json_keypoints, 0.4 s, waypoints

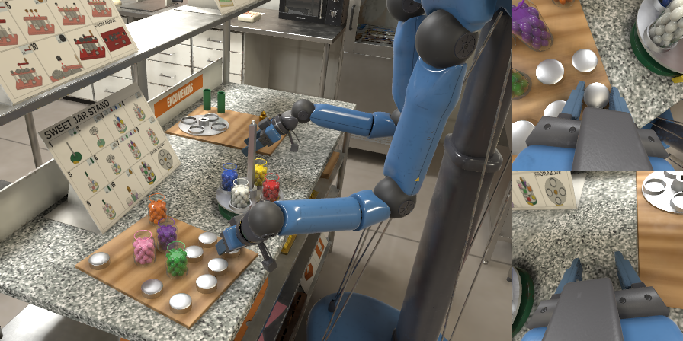R 506 -216 915, 77 0 -64, 0 -100 0, 62. L 489 263 881, 40 -51 -76, -79 -61 -1, 47. Base. Camera 359 1175 1623, 7 -87 -50, -99 -11 4
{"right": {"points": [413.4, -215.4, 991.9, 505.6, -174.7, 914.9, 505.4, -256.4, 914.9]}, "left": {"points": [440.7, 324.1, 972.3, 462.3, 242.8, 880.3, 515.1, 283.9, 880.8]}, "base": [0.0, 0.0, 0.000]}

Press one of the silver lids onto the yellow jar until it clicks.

{"right": {"points": [413.5, -215.4, 991.8, 505.6, -174.8, 914.8, 505.5, -256.5, 914.8]}, "left": {"points": [440.7, 323.4, 981.5, 466.3, 245.2, 889.6, 511.2, 280.2, 890.0]}, "base": [-0.1, 0.0, 0.000]}
